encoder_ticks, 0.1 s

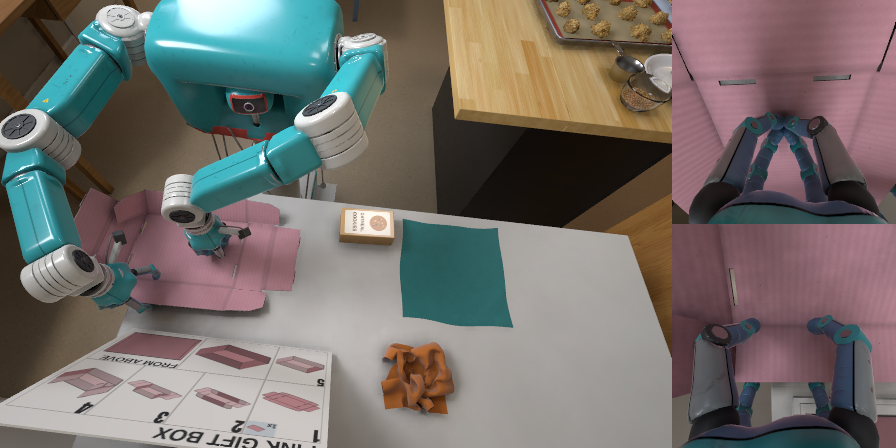R joints 89 30 -68 54 91 -98 -6, 576 -152 781, -17 -1 -98, 66 74 -12, 70, tips 0 -42 123, 41 0 123, 0 42 123, -42 0 123. L joints 115 22 -104 84 -66 63 121, 456 -15 775, 1 0 -100, 71 71 0, 3, tips 0 8 123, 8 0 123, 0 -9 123, -8 0 123. Torso joints 278. Base. Camera 726 267 1488, -47 -1 -88, -13 99 5
3058,2391,1275,2659,3085,928,1977,70,0,-42,123,41,0,123,0,42,123,-42,0,123,3362,2296,859,3001,1302,2766,3420,3,0,8,123,8,0,123,0,-9,123,-8,0,123,278,0,0,2048

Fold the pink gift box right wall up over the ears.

3059,2397,1279,2668,3087,924,1981,70,0,-42,123,42,0,123,0,42,123,-42,0,123,3348,2286,848,2997,1294,2757,3422,7,0,6,123,12,0,125,0,-14,126,-7,0,122,278,0,0,2048
